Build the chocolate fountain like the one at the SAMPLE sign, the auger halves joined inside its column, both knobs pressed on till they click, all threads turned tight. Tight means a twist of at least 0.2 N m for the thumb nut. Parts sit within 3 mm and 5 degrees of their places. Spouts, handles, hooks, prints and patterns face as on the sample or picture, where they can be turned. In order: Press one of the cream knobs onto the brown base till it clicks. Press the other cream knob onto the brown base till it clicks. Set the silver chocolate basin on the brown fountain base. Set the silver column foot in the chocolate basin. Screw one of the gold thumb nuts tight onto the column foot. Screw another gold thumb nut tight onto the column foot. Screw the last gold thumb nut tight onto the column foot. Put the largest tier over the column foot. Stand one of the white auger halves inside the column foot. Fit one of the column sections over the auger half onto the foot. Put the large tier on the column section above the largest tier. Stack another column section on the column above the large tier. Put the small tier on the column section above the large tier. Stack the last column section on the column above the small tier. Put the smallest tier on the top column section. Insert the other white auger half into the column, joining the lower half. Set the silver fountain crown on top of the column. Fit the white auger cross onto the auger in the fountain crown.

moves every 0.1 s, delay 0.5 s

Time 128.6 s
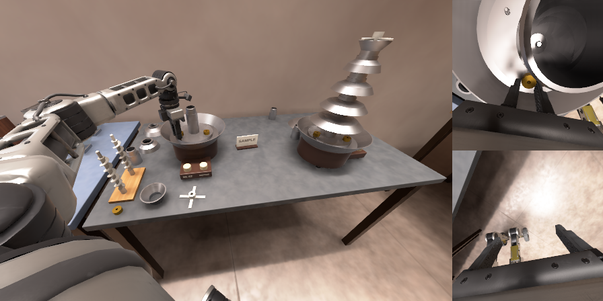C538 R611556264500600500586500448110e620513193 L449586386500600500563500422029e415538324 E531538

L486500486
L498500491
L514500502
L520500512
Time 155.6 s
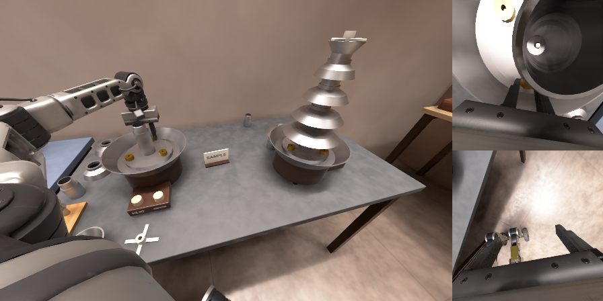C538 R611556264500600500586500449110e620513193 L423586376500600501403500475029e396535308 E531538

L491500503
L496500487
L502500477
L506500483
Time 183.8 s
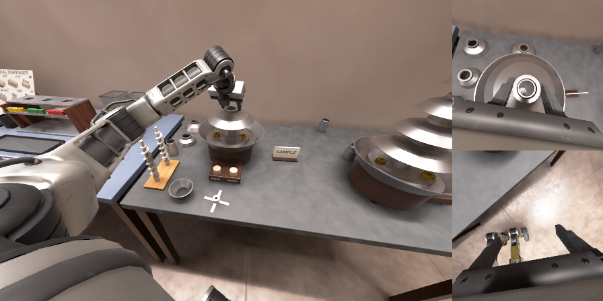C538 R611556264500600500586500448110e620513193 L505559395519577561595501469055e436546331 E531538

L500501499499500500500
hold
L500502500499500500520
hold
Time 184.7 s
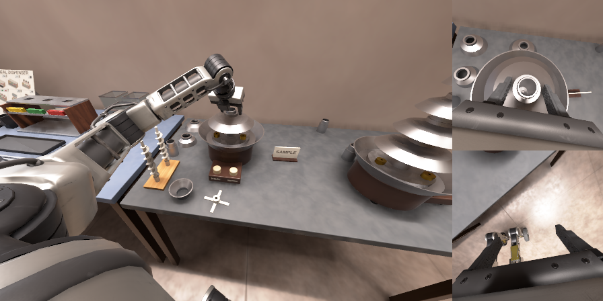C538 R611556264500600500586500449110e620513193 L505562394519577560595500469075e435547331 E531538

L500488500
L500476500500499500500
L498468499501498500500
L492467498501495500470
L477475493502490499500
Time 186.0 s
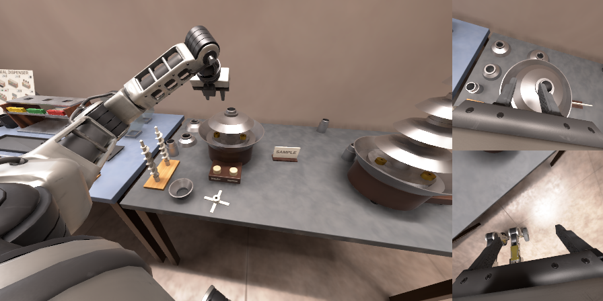C538 R611556264500600500586500449110e620513193 L484548388503573569600500496045e424542328 E531538

L450502481503486501500
L451505484503485501500
L454510487503484501500
L466516495502487501500
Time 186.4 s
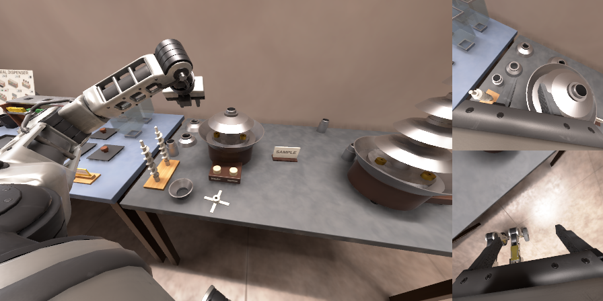C538 R611556264500600500586500449110e620513193 L462551380488569571599500517045e406540317 E531538

L480519502501491501500
L491513503
L497504501
hold
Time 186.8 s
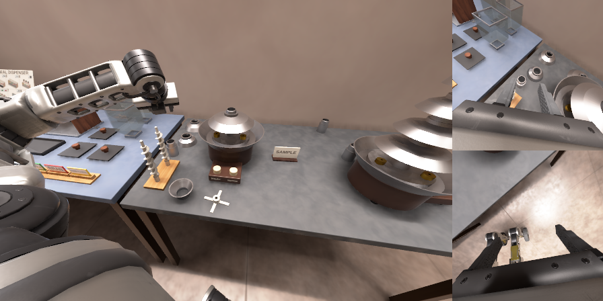C538 R611556264500600500586500448110e620513193 L439554372469565569591500541045e393532303 E531538

hold
hold
hold
L501510501501500500500
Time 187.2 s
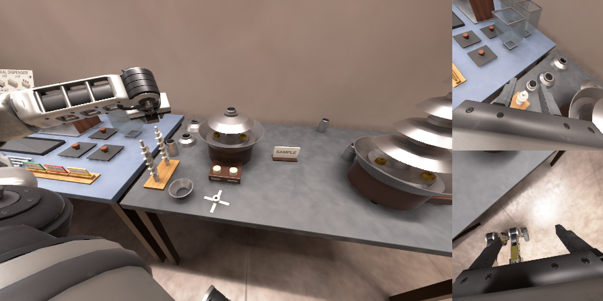C538 R611556264500600500586500448110e620513193 L435558373465564568589500546045e391531301 E531538

L501519502
L500521502
L500518501
L500514500
L500511500
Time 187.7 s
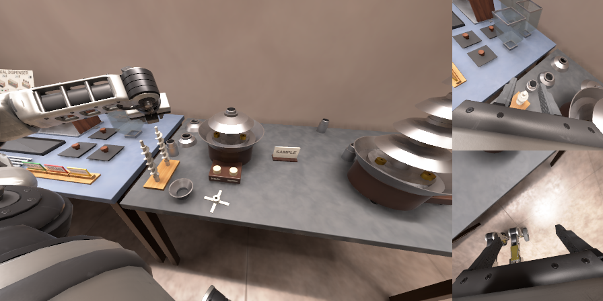C538 R611556264500600500586500449110e620513193 L435560373465564568589500546045e391531301 E531538

L500506500
hold
hold
L500500500500500501460
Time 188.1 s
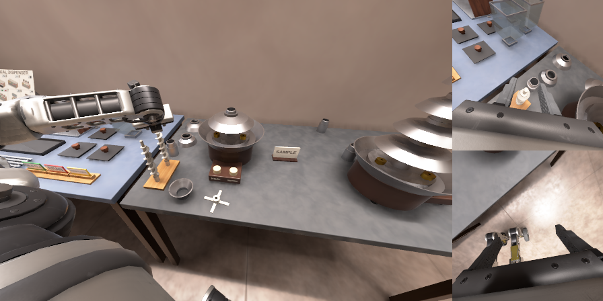C538 R611556264500600500586500449110e620513193 L435568374465564568589500546045e391531301 E531538

L500500500500500501460
L500500500500500500467
hold
hold
hold
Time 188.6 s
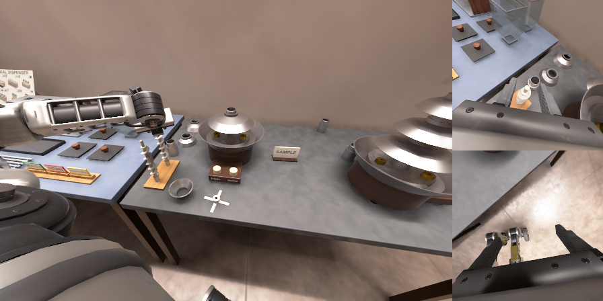C538 R611556264500600500586500449110e620513193 L435570374464564568589500546033e392532301 E531538

L500490500
L500479500
L501473501
L503470502
L509465505
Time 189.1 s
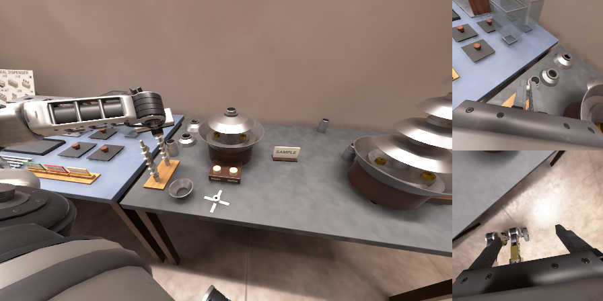C538 R611556264500600500586500448110e620513193 L435570374464564568589500546007e392532301 E531538

L515460509
L524461512e530516535
L530465513e539511538
L530472511e533497530
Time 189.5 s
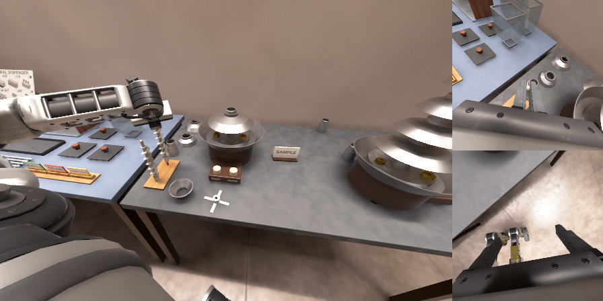C538 R611556264500600500586500448110e620513193 L435561374464564568589500546007e392532302 E531538

L527479508500500500500e523482520
Re500499500 L525479507e519473514
L530476508e523467513
L537472508e531465514
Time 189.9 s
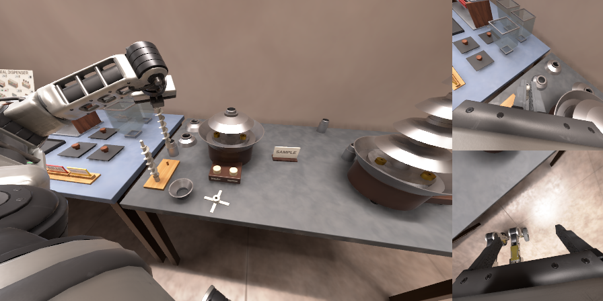C538 R611556264500600500586500448110e620513193 L444544378465564568589500546007e405538316 E531538

L540470508e534466512
L540470508e536468509
L540471508e538469506
L540471508e539467501
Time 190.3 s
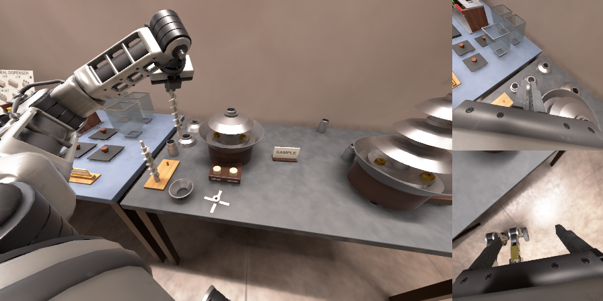C538 R611557264500600500586500448110e620514193 L456534382464564568589501546007e416528324 E531538

L541472509e540464496
L541474511e543465492
L542479514e547473491
L541486516e550485493
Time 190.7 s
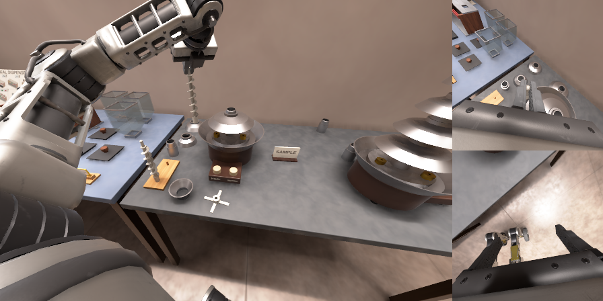C538 R611556264500600500586500448110e620513193 L474520386464564568589500546007e433512329 E531538

L531500514
L518514509
L507514505
L502506502
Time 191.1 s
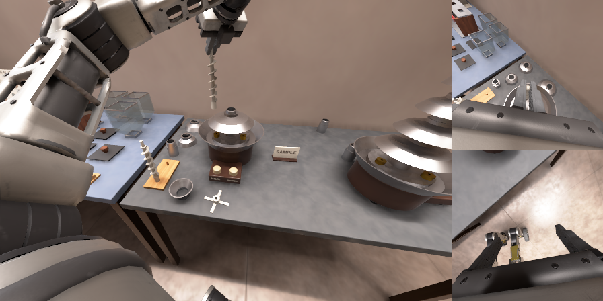C538 R611556264500600500586500449110e620513193 L492509390464564568588500547007e452498326 E531538

hold
hold
L500511500
L500523500
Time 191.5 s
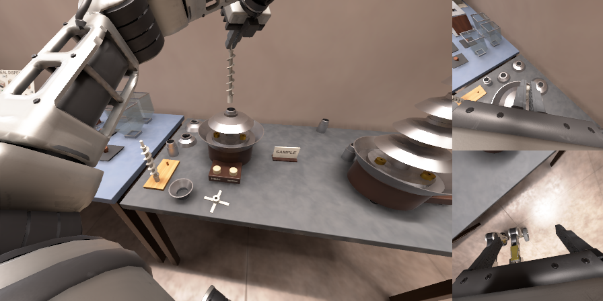C538 R611556264500600500586500449110e620513193 L503510395464564568589500546007e463498325 E531538

L500529500
L500531500500500499500
L500532500
L500532500
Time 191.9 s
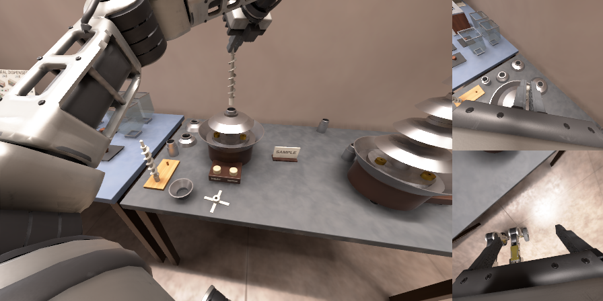C538 R611556264500600500586500449110e620513193 L503511395464564568589500546007e462499326 E531538

L500531500
L500530500
L500524499
L500516499
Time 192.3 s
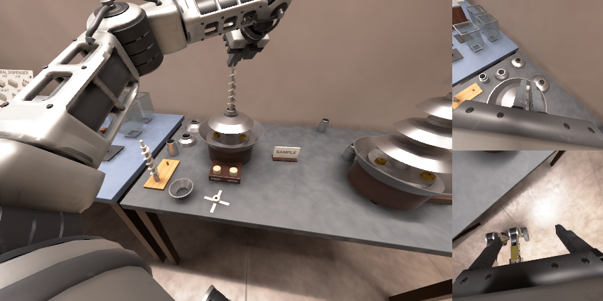C538 R611556264500600500586500448110e620513193 L504524395465564568589499546007e458505329 E531538

L500510500
L500509500
hold
hold
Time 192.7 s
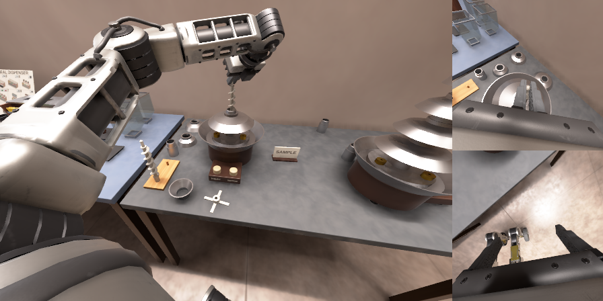C538 R611556264500600500586500448110e620513193 L504537395465564568589499546007e456511331 E531538

hold
hold
L501503500
L500506500
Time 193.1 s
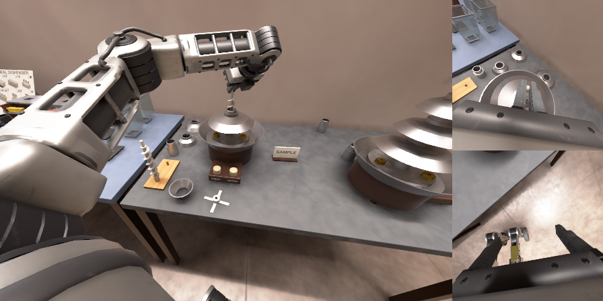C538 R611556264500600500586500448110e620513193 L503542395465564568589500546007e456513332 E531538

L500508500
L500508500
L500505500
hold
hold
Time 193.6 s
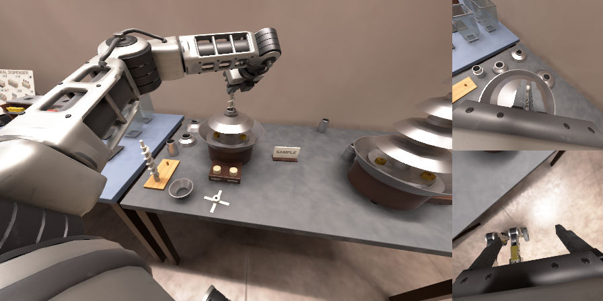C538 R611556264500600500586500448110e620513193 L503543395465564568589500546007e456513332 E531538

L500501500
L500500500500500500523
hold
hold
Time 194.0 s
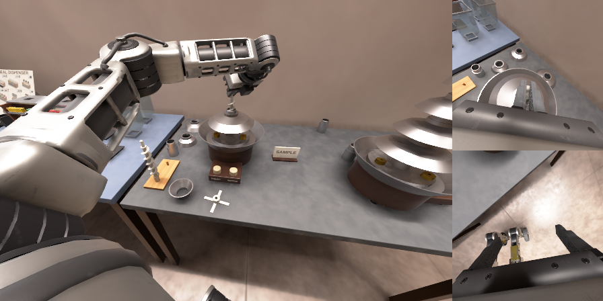C538 R611556264500600500586500449110e620513193 L503545395465564569589499546007e455514332 E531538

hold
hold
hold
hold
hold
